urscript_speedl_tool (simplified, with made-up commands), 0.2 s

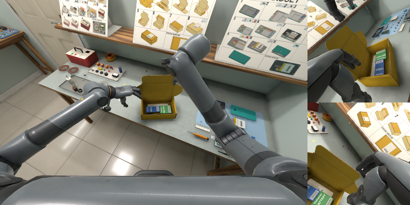R 96 382 433, -2 100 0, -6 0 100, 62, tips 17 6 124, 27 85 125, 6 85 125, -16 84 121. L -120 532 392, 21 97 14, -82 25 -52, 79, tips 17 -1 124, 28 -95 126, 6 -97 125, -17 -97 121. Base. Head 0 54. Camera 1469, 0 81 58, 100 0 0

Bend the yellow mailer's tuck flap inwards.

right: speedl(in_tool([0.008, 0.166, 0.016, 0.00, 0.00, 0.00]), a=5)
right: rq_move(137)
right: set_thumb([0.000, 0.033, 0.000])
right: set_index([-0.003, -0.030, 0.000])
right: set_middle([0.000, -0.020, 0.000])
right: set_ring([0.002, -0.020, 0.000])
left: speedl(in_tool([0.000, 0.000, 0.000, 0.00, 0.00, 0.00]), a=5)
left: rq_move(59)
left: set_thumb([0.000, -0.005, 0.000])
left: set_index([-0.001, 0.007, -0.002])
left: set_middle([0.000, 0.016, 0.000])
left: set_ring([0.001, 0.013, 0.000])
set_base([0.000, 0.000, 0.00])
set_head([0.00, 0.00])
